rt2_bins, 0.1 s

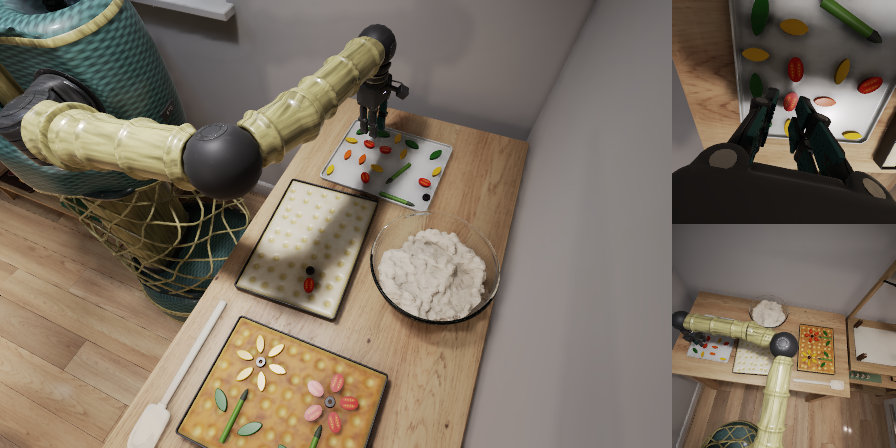R 729 108 74, 0 0 -100, -42 -91 0, 25. Camera 836 -698 802, -15 54 -83, 98 22 -4

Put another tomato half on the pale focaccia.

0 128 128 128 128 128 128 198
